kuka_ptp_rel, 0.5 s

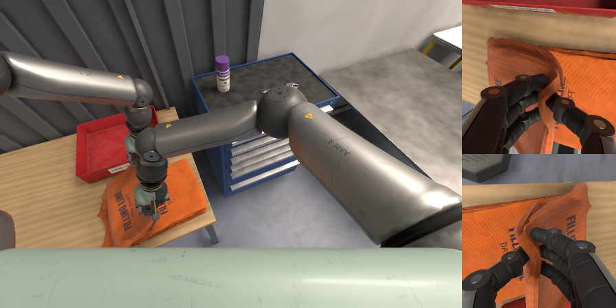R joints 80 -18 -107 80 -55 -1 72, 319 274 1007, -15 32 -94, -40 85 35, 6, tips 0 -18 145, 23 0 146, 0 6 147, -23 3 146. L joints 100 32 -137 90 -69 6 -100, 502 358 1003, -15 31 -94, 40 -85 -35, 4, tips 0 15 144, 23 0 145, 0 -6 148, -23 0 145. Torso joints 927. Base. Head 0 57. Camera 126 3 1639, 54 0 -84, 0 -100 0

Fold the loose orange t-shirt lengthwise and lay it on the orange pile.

R: PTP_REL {A1 -1.94, A2 5.17, A3 -1.48, A4 2.08, A5 3.24, A6 -1.04, A7 -3.18}
R: GRIP(0.0)
L: PTP_REL {A1 -4.07, A2 -6.83, A3 0.62, A4 -7.24, A5 -0.47, A6 1.78, A7 0.19}
L: GRIP(0.4)
